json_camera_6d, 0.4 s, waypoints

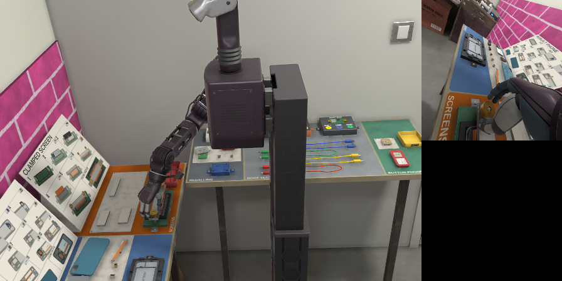R -202 253 1597, 7 86 51, -62 44 -65, 39, tips 13 13 104, 20 64 105, 5 65 105, -8 34 51, -18 33 47. Base. Camera 1072, -8 -86 -51
{"arm": {"position": [-0.202, 0.253, 1.597], "rotation": [0.785, 0.264, -0.561, -0.615, 0.439, -0.655], "gripper": 0.039, "thumb": [0.013, 0.013, 0.104], "index": [0.020, 0.064, 0.105], "middle": [0.005, 0.065, 0.105], "ring": [-0.008, 0.034, 0.051], "little": [-0.018, 0.033, 0.047]}, "base": [0.000, 0.000, 0.000]}

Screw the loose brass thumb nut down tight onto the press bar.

{"arm": {"position": [-0.204, 0.225, 1.581], "rotation": [0.823, 0.275, -0.496, -0.567, 0.445, -0.694], "gripper": 0.046, "thumb": [0.013, 0.008, 0.105], "index": [0.020, 0.071, 0.106], "middle": [0.005, 0.071, 0.105], "ring": [-0.008, 0.034, 0.054], "little": [-0.018, 0.033, 0.048]}, "base": [0.000, 0.000, 0.000]}
